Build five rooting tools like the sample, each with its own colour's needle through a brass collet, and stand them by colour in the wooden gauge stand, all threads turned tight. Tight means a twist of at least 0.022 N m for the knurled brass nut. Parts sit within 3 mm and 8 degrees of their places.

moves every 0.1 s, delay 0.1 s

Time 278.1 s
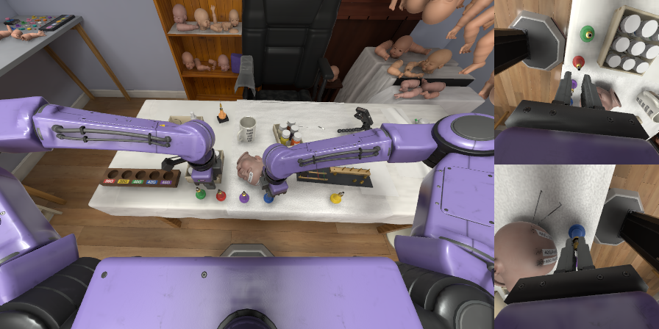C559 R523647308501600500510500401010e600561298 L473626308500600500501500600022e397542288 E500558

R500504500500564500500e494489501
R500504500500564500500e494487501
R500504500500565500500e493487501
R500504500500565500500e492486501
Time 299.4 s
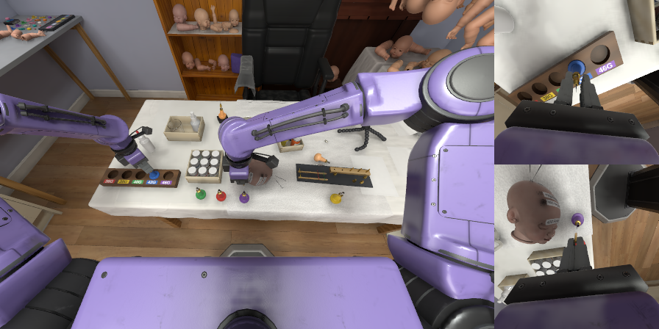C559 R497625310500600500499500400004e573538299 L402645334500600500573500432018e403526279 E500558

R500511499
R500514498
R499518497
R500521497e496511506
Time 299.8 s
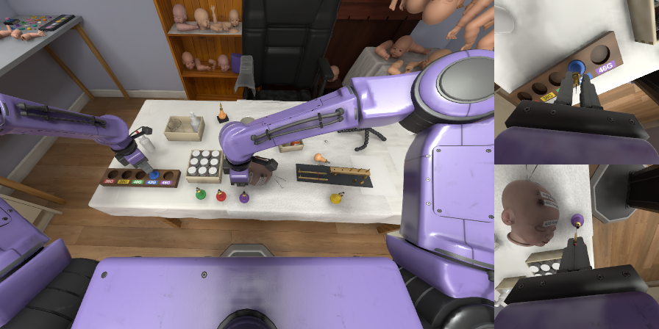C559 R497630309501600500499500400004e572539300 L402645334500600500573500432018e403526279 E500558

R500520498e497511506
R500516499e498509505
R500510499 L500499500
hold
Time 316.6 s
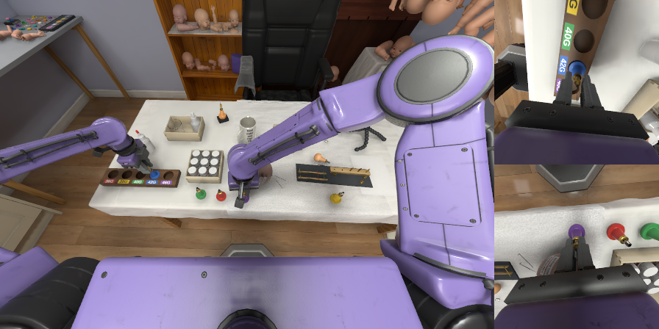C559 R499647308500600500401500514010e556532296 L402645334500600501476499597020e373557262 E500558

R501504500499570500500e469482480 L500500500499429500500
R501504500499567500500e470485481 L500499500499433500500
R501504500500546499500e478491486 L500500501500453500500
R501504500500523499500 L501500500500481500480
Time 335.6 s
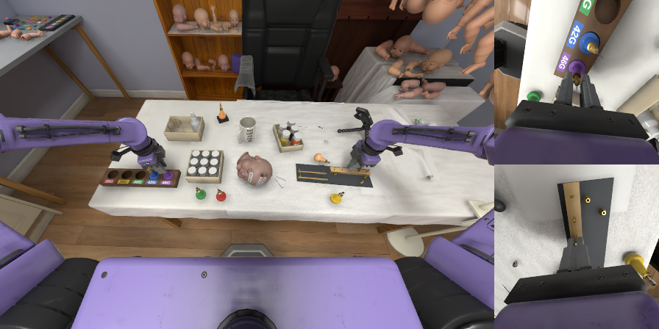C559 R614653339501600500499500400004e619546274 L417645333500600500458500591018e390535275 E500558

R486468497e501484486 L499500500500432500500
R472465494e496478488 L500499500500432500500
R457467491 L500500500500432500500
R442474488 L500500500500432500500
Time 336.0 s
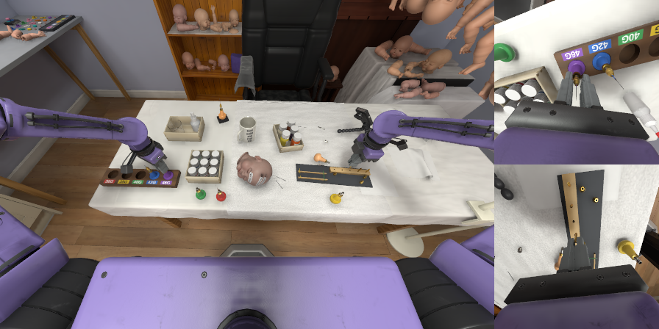C559 R605642338501600500499500400004e617539270 L417645333500600500404500528018e401528279 E500558

R432481486 L499500500500432500500
R426486484 L500500500500432500500e531488509
R424488483500500501500 L500500500500432500500
R423488483e467479512 L500500499500432500500
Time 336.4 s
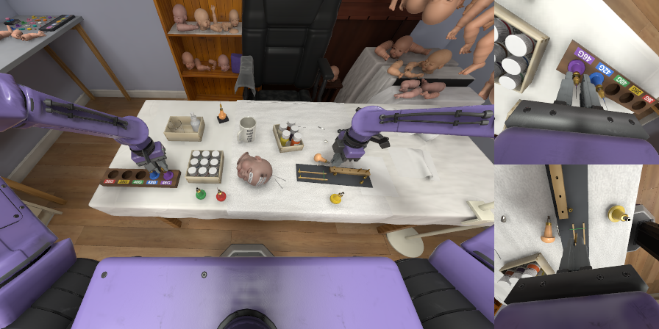C559 R580636333501600500499500400004e607529273 L417645333500600500416500446018e413523283 E500558

R423488483e464481514 L500500500500432500500
R423488484e461483514 L500500500500432500500
R423488484 L500500500500432500500
R423489483 L500500500500433500500
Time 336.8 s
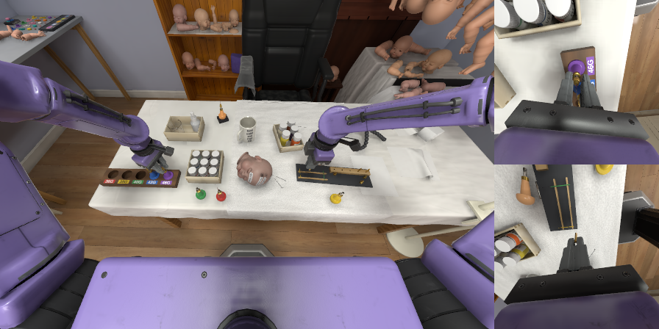C559 R553631327501600500499500400004e593521278 L417645333500600500485500401018e424521286 E500558

R423488483 L500500500500433500500
R422488483 L500500500500432500500
R422488484 L500500500500436500500
R422488484e452497508 L500500500500456500500
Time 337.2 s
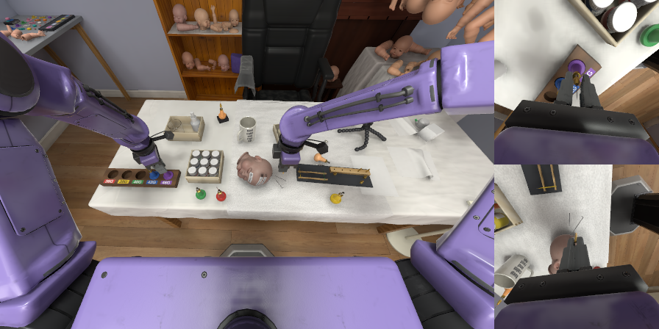C559 R529627322501600500499500400004e579518281 L417645333500600500555500416018e433521288 E500558

R422488483e453500507 L500500500500482500482
R422488483 L500501500500517500500e488499498
R422488483 L500501500500545500500
R424490484 L500502500500562499500
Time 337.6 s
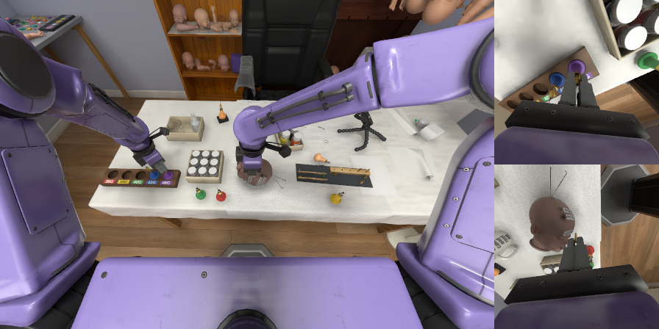C559 R499623316501600500499500400004e557517283 L417645333500600500559500419010e434521288 E500558

R427494485 L500503500500568499500
R439500487 L500504500500569499500
R451505490e468516505 L500505500500569500500
R468509494e482516509 L501505500500569500500
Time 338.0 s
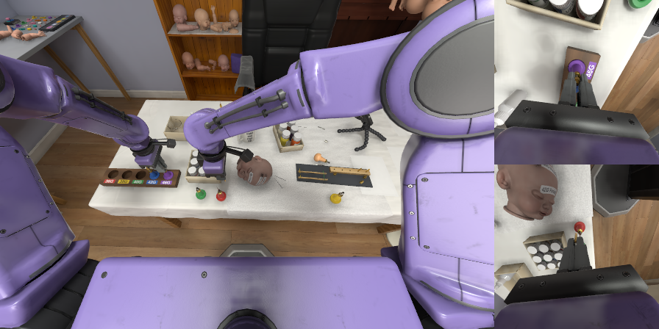C559 R477622311501600500499500400004e541522283 L417645334500600500480500402010e424521286 E500558

R482511497e492513510 L500505499500569500500
R492508500 L500505499499569500500
L500505499499566500500
L500505500499546500500e475510495
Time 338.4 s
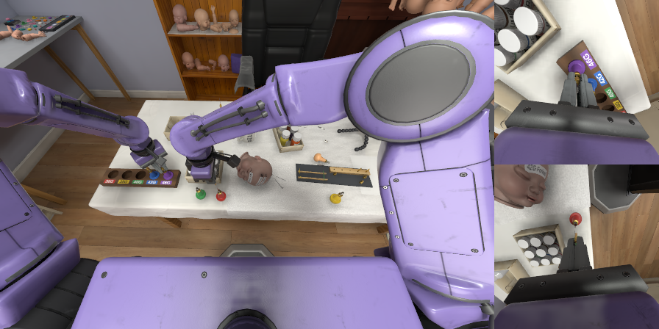C559 R472625310500600500499500400004e538525286 L417645334500600500413500450010e413523283 E500558

L500505500500523499500e485507498
Le493504500
hold
hold
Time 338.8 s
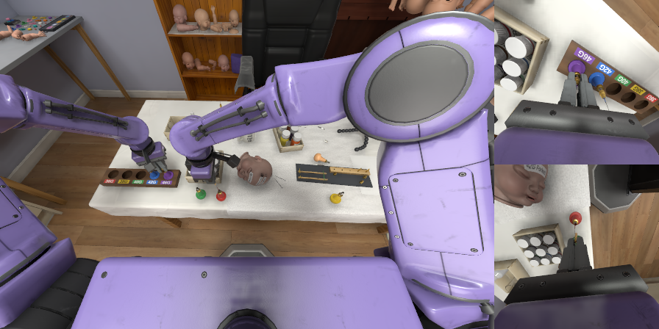C559 R472625310500600500499500400004e538525286 L417645334500600500405500468010e409524282 E500558

R498501502
R497501504
R497501504
R498501503
hold
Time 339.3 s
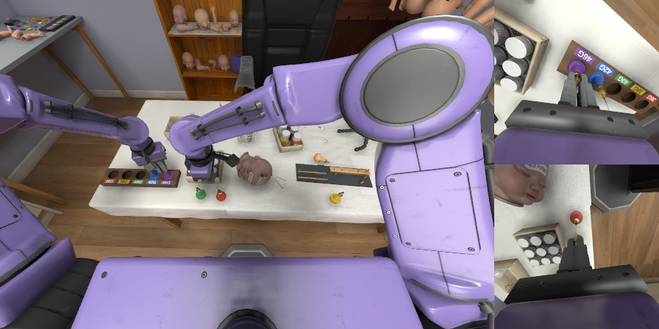C559 R471625311500600500499500400004e538526286 L417645334500600500405500468010e409525282 E500558

hold
hold
R499500501
Re503504505
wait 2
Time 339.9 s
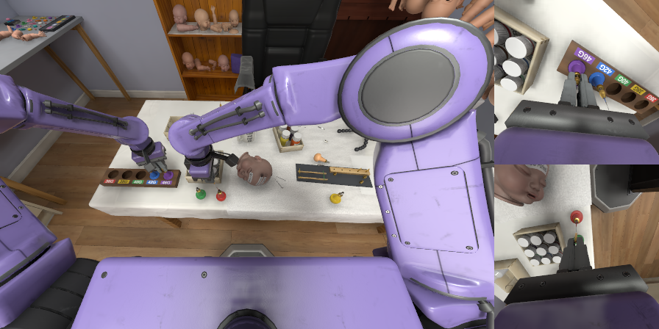C559 R471625311500600500499500400004e538526287 L417645334500600500405500468010e409524282 E500558

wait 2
R500501501
R500502502
R500505502
R500507501
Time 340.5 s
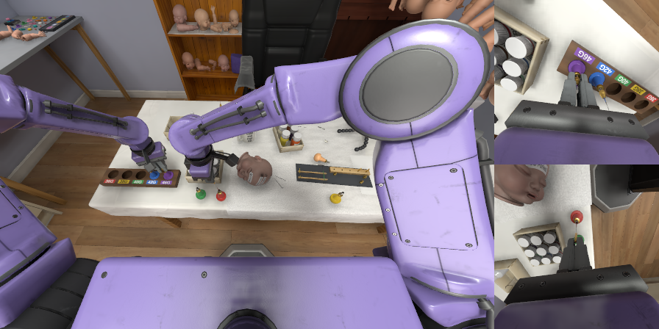C559 R471625312500600500499500400004e538527288 L417645334500600500405500468010e409524282 E500558

R502511500
R504515499
R505519499
R505521499
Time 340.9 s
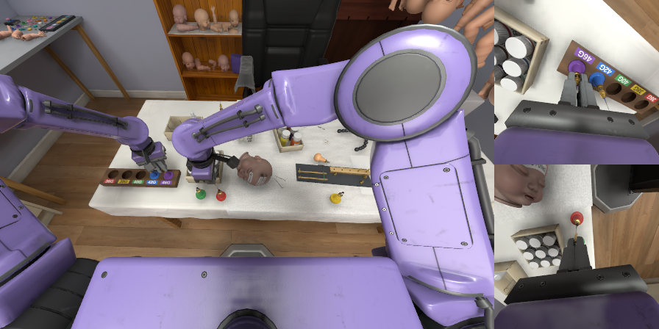C559 R472629312500600500499500400004e538528289 L417645334500600500405500468010e409524282 E500558

R503520499
R501517500e499510508
R500511500e501508507
Re502505505
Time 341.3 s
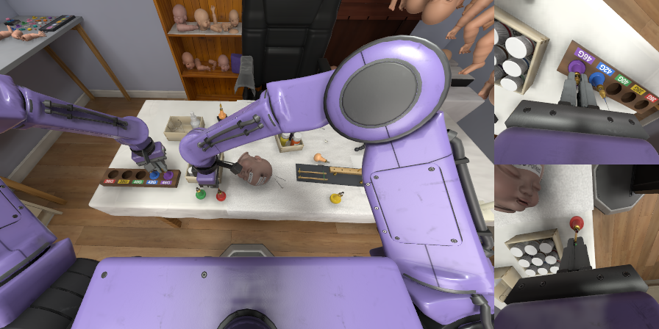C559 R473636311501600500499500400004e537531291 L417645334500600501405501468010e409524282 E500558

hold
R499500501
hold
hold
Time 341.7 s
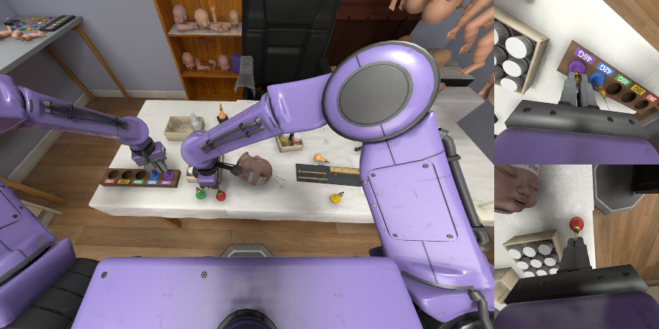C559 R473637311500600500499500400004e537532291 L417645334500600500405500468010e409525282 E500558

R499501500
Re502503503
R499502500
Re505505506
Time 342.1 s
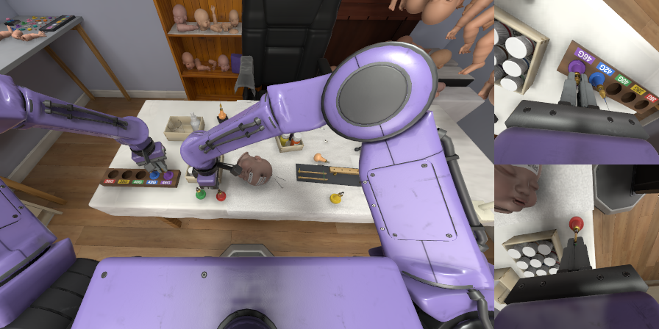C559 R473637311500600500499500400004e537532291 L417645334500600500405501468010e409524282 E500558

R500504501
R500505501
hold
hold
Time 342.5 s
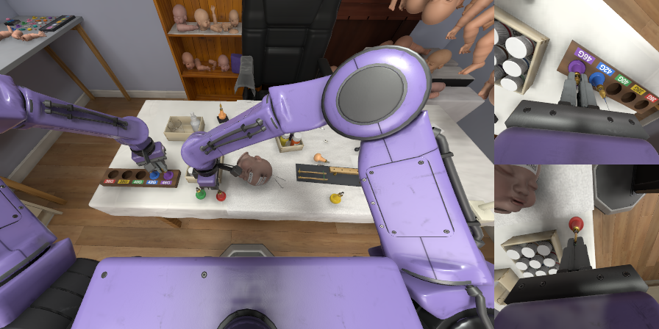C559 R473638311500600500499500400004e538534293 L417645334500600501405500468010e409525282 E500558

R500509501 L499505499499524500500
R500515501e500511507 L499505499499547500500
R500520500e500515510 L499505500500564500500
R500523500e500516510 L499505500500568500500
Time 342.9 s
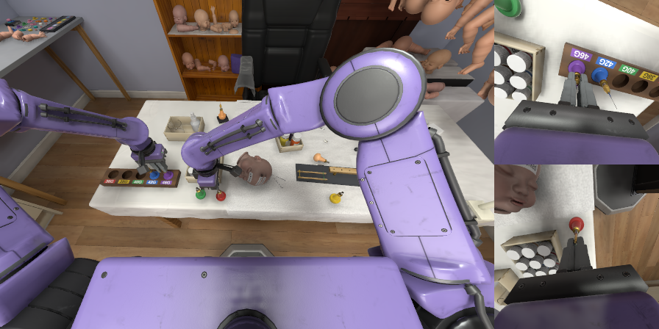C558 R473639311500600501499501400005e538536295 L417645334500600501401500512010e403527281 E500558

R500520501 L499505501499569500500
R499507502500499500514 L499505500499569500500e468524490
R500501500 L500505499500569500500e470525491
R500499500500500500500 L499505499500569500500e472526490
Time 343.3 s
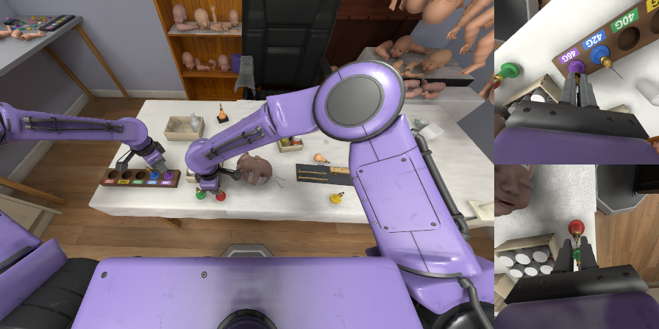C559 R473644311500600500499500400018e538539296 L417645334500600500435500576010e394532277 E500558

R500491500 L499505499500569500500e476525491
R500481501 L499505500500569500500e478525491
R504467501 L499505500500569500500e481524493
R512459502500498500500 L499505499500569500500e484523494
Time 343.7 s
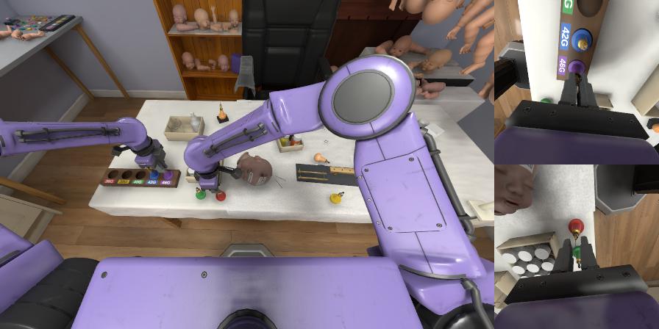C559 R474639311500600500499500400018e540535295 L417645334500600500524500597010e384543273 E500558

R529465504500497500500 L499505499500569500500e486522494
R547478506499495500500 L499505500500569500500e487521494
R564493508499494500500 L500505500500569500500e489520495
R573502509499493500500 L499505500500569500500e491518496
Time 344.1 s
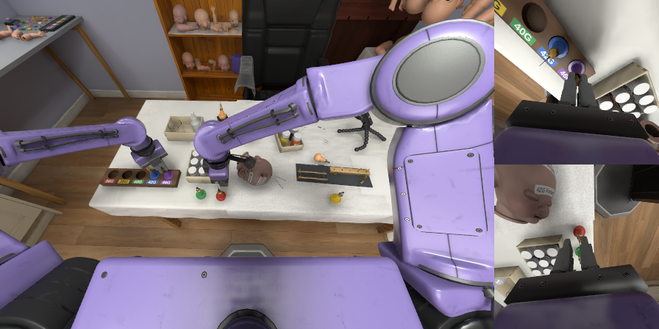C559 R488629313500600500504500400018e556528294 L417645334500600500589499546010e379550271 E500558

R578508509500492499500 L499505500500569500500e492517496
R579509509500492499500 L499505500500565500500e493515496
R579510509500492499500 L499505499500546500500e496511498
R579510508499492499500 Le498506499
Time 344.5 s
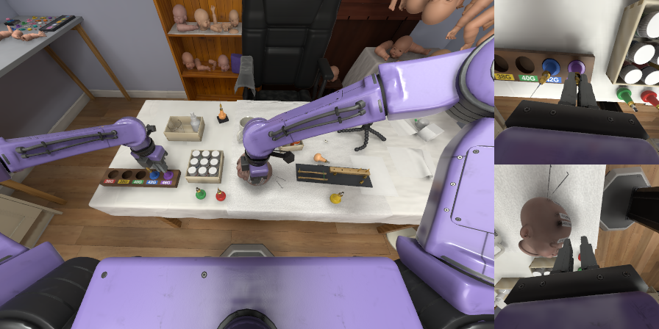C559 R516631316499600501514501401018e579527291 L417645334500600500596500471010e377554269 E500558

R579510508499492499500
R580510509499492499500 L499504500499498500510
R580510509500492499500e563520469 L499502500499476500508
R579510509500492499500e561524464 L500498501500453500500
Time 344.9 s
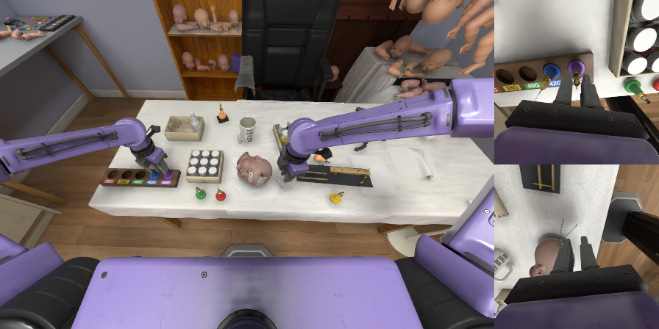C559 R540634318499600500522500403018e597530284 L417646333500600500595499468020e377555269 E500558

R580509508500492499500e556527460 L501495500500437501500
R581509507500492499500e549530458 L501497499500433501500
R581509508500492498500e544533456 L500499499500432500500e508485504
R580511508500492498500e537538458 L499500500500432500500
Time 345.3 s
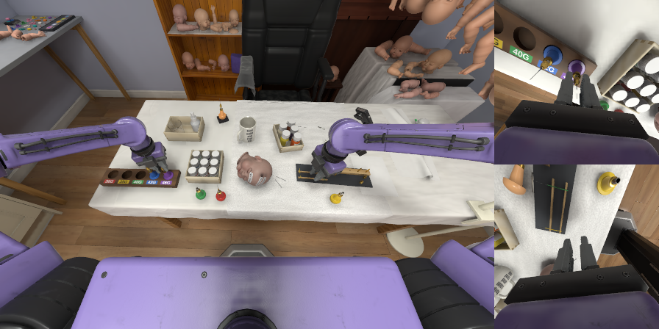C559 R572637321499600500533501406018e622543266 L417645333500600500586500550018e379549271 E500558

R580512508500492498500 L500501500500431500500
R580513508500492499500 L500500500500432500500e514480507
R580514508500492499500 L500500500500432500500
R578517507499493499500 L500500500499432500500e517479508
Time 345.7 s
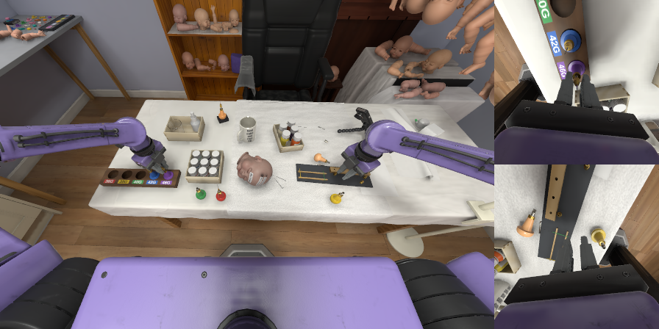C559 R600641324499600500542501409018e632558251 L417645333501600500519499598018e384542273 E500558

R570521506499493498500 L500500500499432500500
R559526505499494498500 L500500500499432500500e523478510
R540526503 L499500500500432500500
R524522502500498499500 L499500500500432500500e527479510
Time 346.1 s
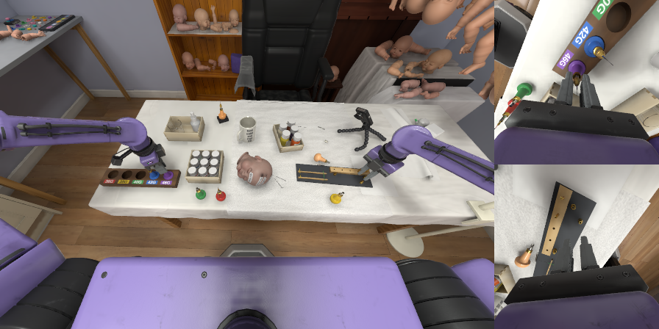C559 R621649326499600499549500413018e634565248 L417645333501600500439500580018e392534276 E500558

R511513501 L499500500500432500500
L500500500499432500500e530481511
L500500500499432500500
L500500500499436500500
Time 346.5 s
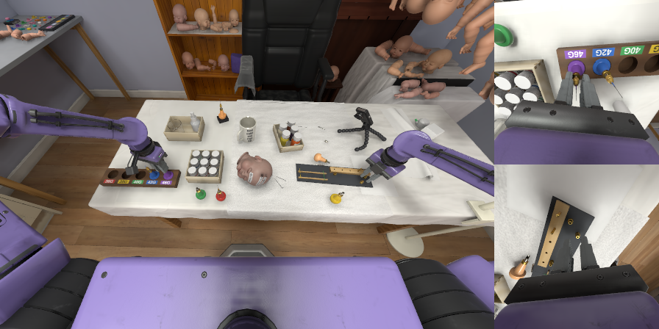C559 R624652326500600500549500413018e634565249 L417645333501600500400501507018e403527280 E500558

L500500500500455500500
hold
L500500500500494500500
hold
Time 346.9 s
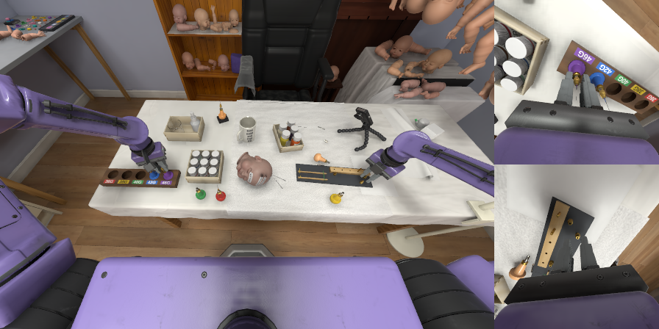C559 R623653326500600500549500413018e634565249 L417645333500600500405500468018e409524282 E500558

hold
hold
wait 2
R501500499
hold
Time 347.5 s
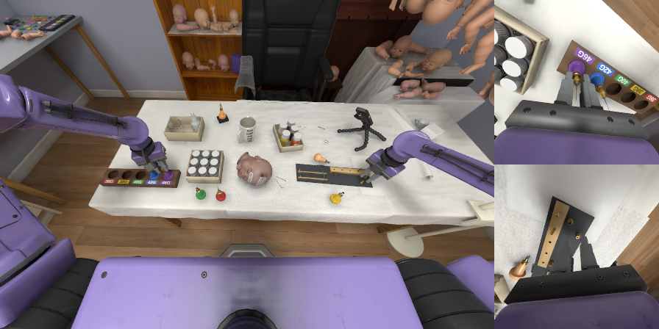C559 R624653326500600500549500413018e634565249 L417645333500600500405500468018e409524282 E500558

hold
hold
hold
R500506499 L500500499500477500500e509497502
R501514498 L500500499500453500500
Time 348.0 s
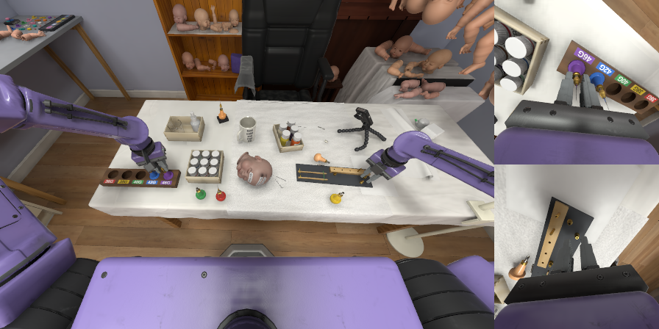C559 R624653326500600500549500413018e634566249 L417645333500600500406500467018e410524282 E500558

R502521498 L500499500500436500500
R502523500 L500499500500432500500
R501520501 L500500500500432500500e530495508
R500514500 L500500500500432500500
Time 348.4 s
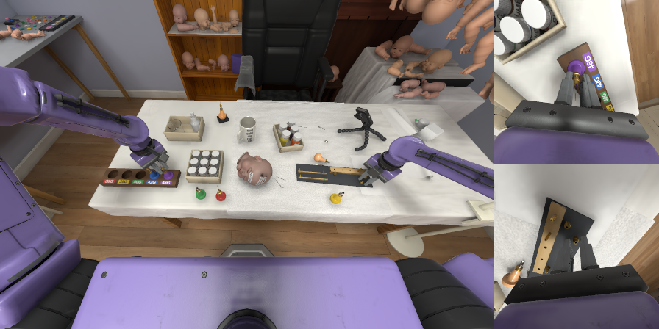C559 R624660325500600499549499413018e633564253 L417645333500600500454500411018e421521285 E500558

R499507500 L499500500499432500500
L500500500500432500500
R500501500 L500500500500432500500e527501507
R500500500501500500482 L500500500500436500500
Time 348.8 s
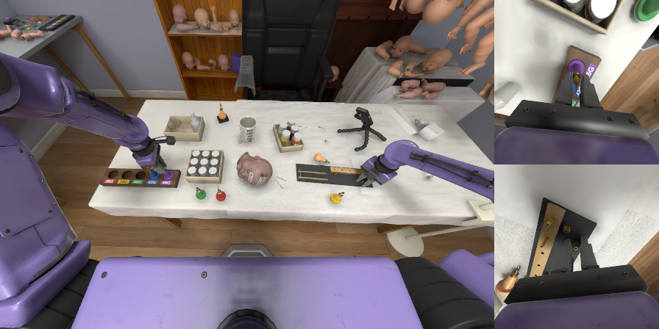C559 R624662325500600500549499413018e633564254 L417645333500600500536500407018e432521287 E500558

L500500500500456500500
L500500500
hold
L500500500500503500482
